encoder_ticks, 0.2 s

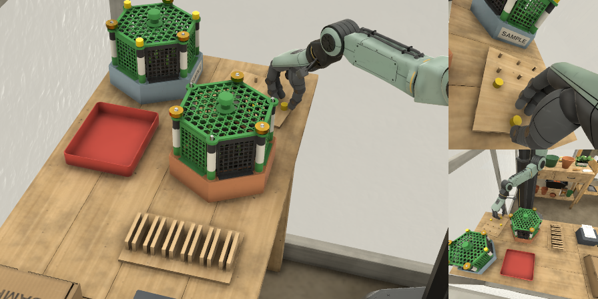R joints 89 7 76 3 -46 -4, 119 -540 40, 0 0 -100, 7 -100 0, 28, tips 19 33 148, 30 81 150, 8 81 150, -13 49 79. Torso joints 834. Camera 1018 432 1038, -44 -60 -67, -82 57 3
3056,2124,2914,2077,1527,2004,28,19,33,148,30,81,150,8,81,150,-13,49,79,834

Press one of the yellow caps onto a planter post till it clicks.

3056,2128,2889,2078,1549,2003,24,20,37,147,30,78,150,8,78,149,-13,49,78,834
